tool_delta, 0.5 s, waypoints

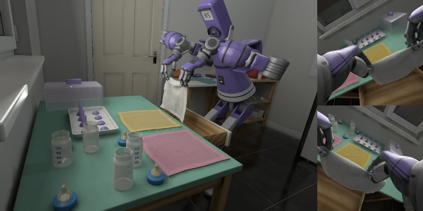R 74 173 1090, 8 99 -14, -88 0 -47, 0, tips 17 45 122, 22 60 126, 3 56 125, -13 51 121. L 148 173 950, -7 99 14, 88 0 47, 0, tips 15 -43 123, 17 -59 126, 4 -57 125, -12 -52 122. Base. Camera 1142, 2 30 95, 100 -7 0

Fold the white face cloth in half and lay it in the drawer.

R514513551500500500500t501522489i498480492m501492496r500500500 L471486543500500500499t504476488i502520492m501508496r500500500 B500500500
